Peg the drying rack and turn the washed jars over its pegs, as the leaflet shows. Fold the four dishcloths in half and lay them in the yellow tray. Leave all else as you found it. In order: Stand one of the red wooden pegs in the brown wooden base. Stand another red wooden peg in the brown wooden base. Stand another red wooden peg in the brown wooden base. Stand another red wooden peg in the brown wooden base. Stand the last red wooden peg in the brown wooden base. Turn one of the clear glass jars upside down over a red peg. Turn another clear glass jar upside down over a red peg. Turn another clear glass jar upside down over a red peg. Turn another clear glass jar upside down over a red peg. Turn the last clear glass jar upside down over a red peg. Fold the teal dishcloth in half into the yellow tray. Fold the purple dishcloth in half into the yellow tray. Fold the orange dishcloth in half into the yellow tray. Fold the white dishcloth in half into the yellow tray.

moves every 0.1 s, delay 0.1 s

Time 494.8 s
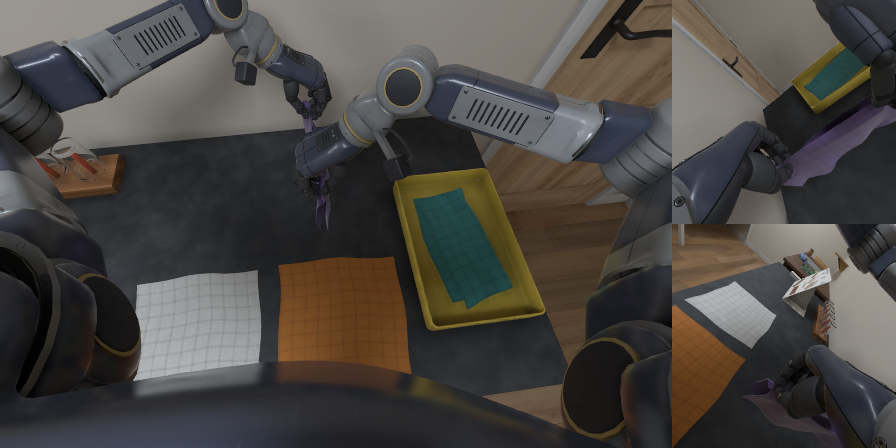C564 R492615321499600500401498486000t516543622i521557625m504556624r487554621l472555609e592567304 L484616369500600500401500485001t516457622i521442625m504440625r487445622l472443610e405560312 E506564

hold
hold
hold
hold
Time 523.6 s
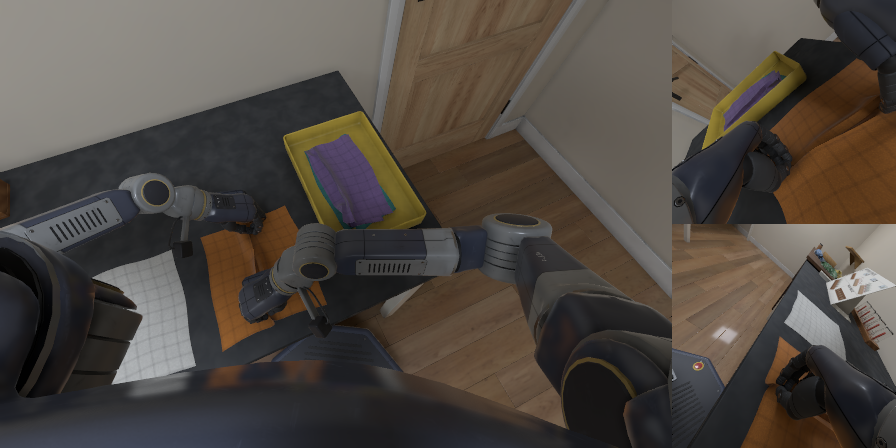C564 R465659276498600499406498465000t516545620i521560625m504560624r487556622l472558610e567608292 L448660322502600501406502465000t516451620i521442624m504444623r487444622l472443609e377578262 E506564

Lr500501500
Rr500499500
R503501500t501509497i499489497 L501499499
R503499500l500499500 L501497499
R502498500i499489496m501495498r500499500 L501495499
R501497500t501510496i500489496l500499500 L501494499
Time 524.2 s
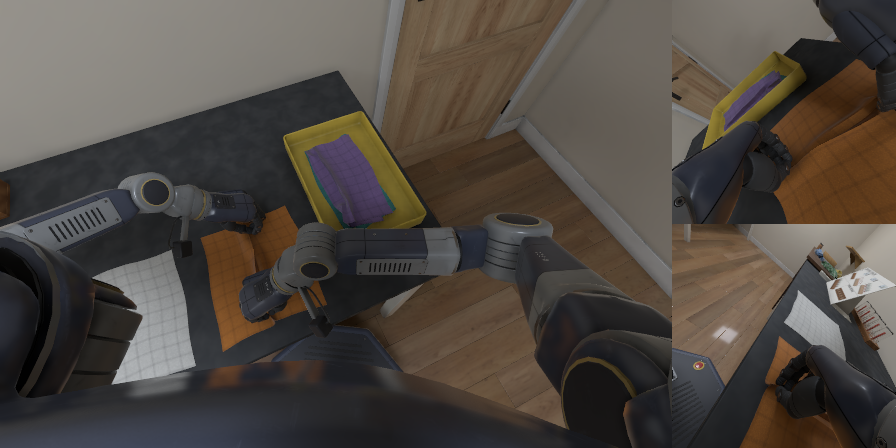C564 R465659276498600500406498465000t516544621i521559626m504559625r487555622l472557610e567608292 L448659322502600500406502465000t516451620i521442624m504444623r487445622l472443609e377577262 E506564

R501495499 L501493499
R501493499e499495505 L501492499t499507504i500502501m500501502r500505500l500505500
R501491499i499489496 L501491499
R501490498r500499500l500499500 L501490499t500505503i500503500m500503501r500506500l500506500
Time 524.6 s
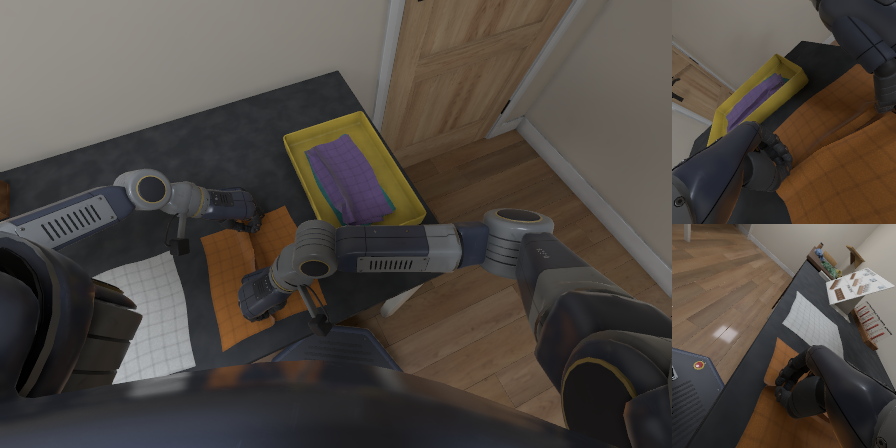C564 R465657277499600500406499465000t517544622i522558625m505557624r487554622l472556610e567607293 L448657322502600500406502465000t515452621i521443625m504444624r487446622l472445609e377576261 E506564

R500488499 L501489499t500501501i500505500m500505500r500500499l500501500
R500487499 L500487499i500505500r500499500l500499500
R501491499 L500491499m500501500r500498500
R501497499t501511496 Lt501491497i500504498m500502499
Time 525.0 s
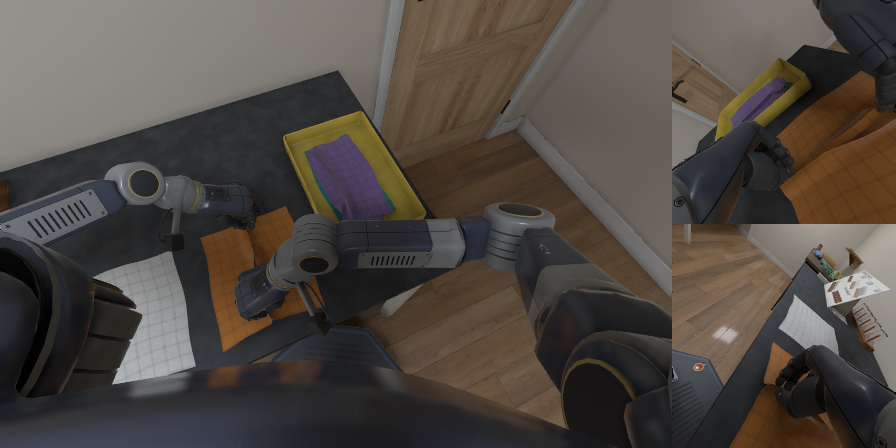C564 R465652276499600500406499465000t517544622i521558625m505556623r487553622l472555610e566606295 L448651322502600501406502465000t515458624i521447626m504449625r487450622l472448609e376573261 E506564

Lt501493498i500502498m500501499
Lt501495499i500501499
Rm500498500
Rt501511495i499488496 L500500498500497500500t500498500i499501500m500499500r500499500l500498500
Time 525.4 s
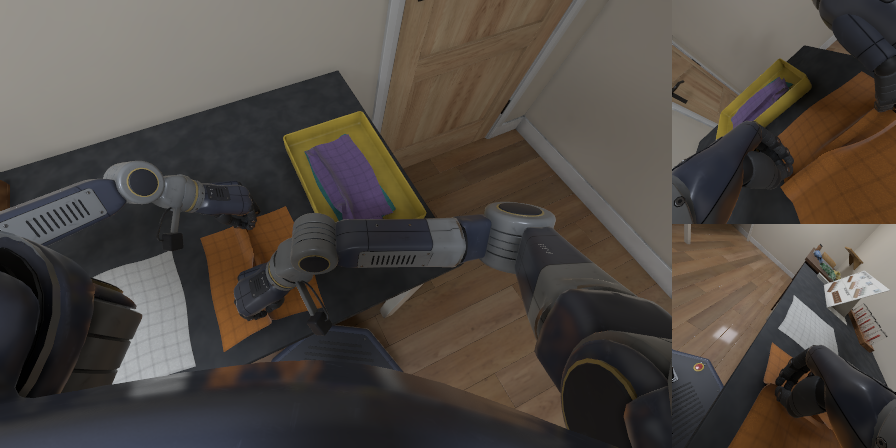C564 R465651276499600500406499465000t517544622i521559625m505556623r487553622l472555610e566605295 L448651322502600500406502465000t515456624i522446625m504449625r487449622l472448609e376573260 E506564

R501499499m500497499r500499500 L499500497500494501500t500501500r500498500
Rt501512495l501499500 L499500497500495501500t500511500i500493500m500491500r500491500l500492500
L500501498t500511500i500491500m500495500r500491500
L501502498500499500500t500509500i500493500m500492500r500492500l500492500
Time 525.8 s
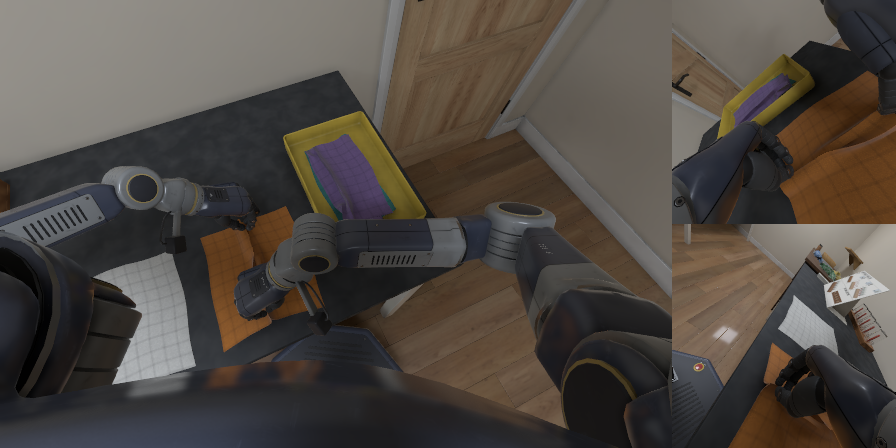C564 R465651276499600500406499465000t516544622i521558626m505555624r487552622l472555610e566605295 L448652322501600500409501459004t515462624i521443625m504443625r487443621l472442609e375572259 E506564

L501503499t500506500i500495500m500495500l501497500
L501503499t500507500i500494500m500491500r500492500l500492500
L500503499t500506500i500494500m500493500l500497500
L500505499t500507500i500494500m500493500r500492500l500491500
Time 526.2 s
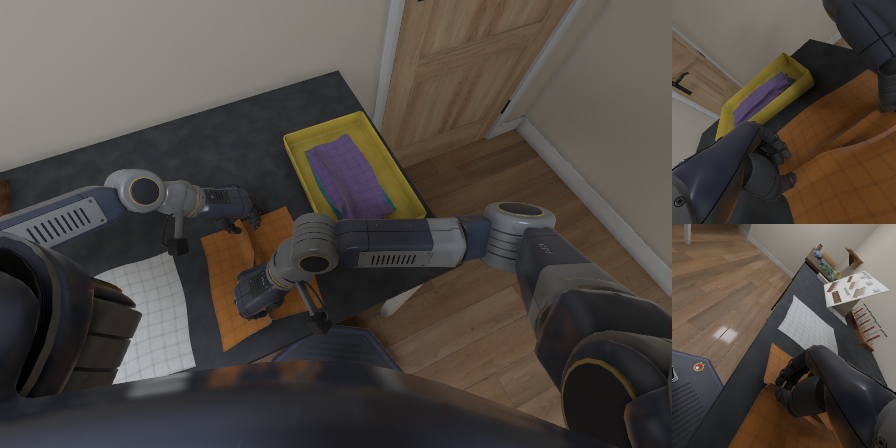C564 R465651276499600500406499465000t516544622i521558626m505555624r487552622l473554610e566605295 L448653321501600500409501459019t515470624i521435625m504436625r487436622l472436610e376572259 E506564

L501507499t500513500i500488500m500487500r500488500l500487500
L501508499t500513500i500488500m500488500r500488500l500486500
L501508499l500490499
L501507499
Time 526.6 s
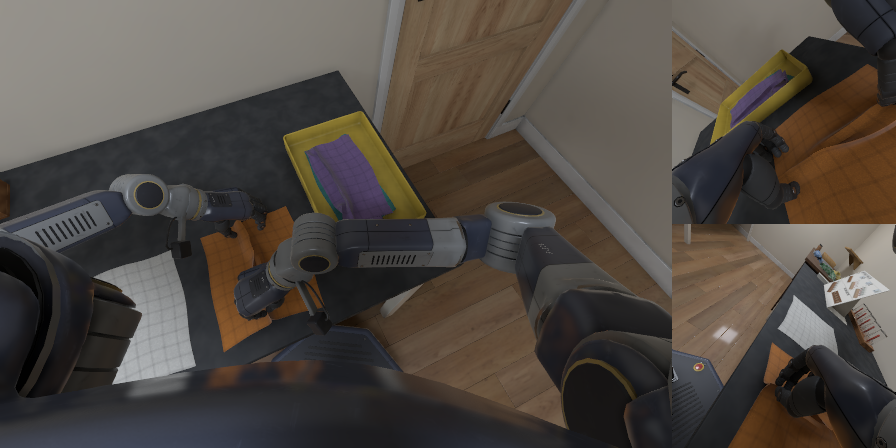C564 R465651276499600500406499465000t516544622i521558626m505555624r487552622l473554610e566605295 L448656321501600500409501459048t515485625i521421626m504421625r487421622l472420610e376575259 E506564

L501506499
L501504499
L501503499
L501502499
